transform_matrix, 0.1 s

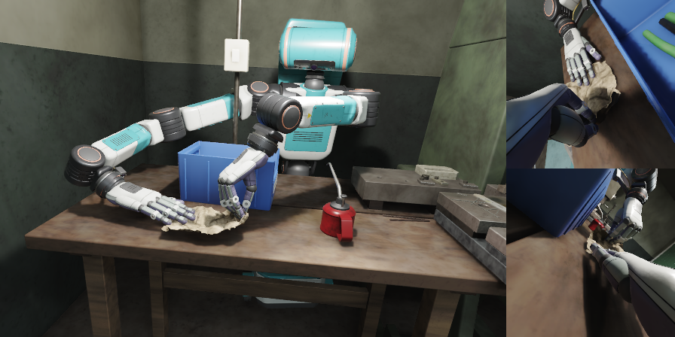R 571 -457 683, 9 33 -94, 27 90 34, 27, tips 56 104 74, 27 141 91, 5 150 97, -18 142 92, -39 120 81. L 623 -267 762, 13 19 -97, -9 98 18, 0, tips 14 -47 121, 22 -56 121, 4 -55 122, -13 -51 119, -28 -54 107. Camera 1205 -301 1036, -95 9 -29, 7 100 5
right matrix: -0.959 0.268 0.093 0.571 0.284 0.901 0.328 -0.457 0.004 0.341 -0.940 0.683; gripper: 0.027; thumb: 0.056 0.104 0.074; index: 0.027 0.141 0.091; middle: 0.005 0.150 0.097; ring: -0.018 0.142 0.092; little: -0.039 0.120 0.081
left matrix: -0.988 -0.085 0.131 0.623 -0.059 0.980 0.191 -0.267 -0.144 0.181 -0.973 0.762; gripper: 0.000; thumb: 0.014 -0.047 0.121; index: 0.022 -0.056 0.121; middle: 0.004 -0.055 0.122; ring: -0.013 -0.051 0.119; little: -0.028 -0.054 0.107

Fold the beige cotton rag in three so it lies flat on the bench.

right matrix: -0.959 0.268 0.093 0.572 0.284 0.901 0.328 -0.457 0.004 0.340 -0.940 0.679; middle: 0.005 0.150 0.096; little: -0.040 0.120 0.082
left matrix: -0.988 -0.085 0.131 0.623 -0.059 0.980 0.191 -0.268 -0.144 0.181 -0.973 0.762; thumb: 0.019 -0.072 0.107; index: 0.020 -0.042 0.117; middle: 0.005 -0.050 0.119; little: -0.028 -0.053 0.107
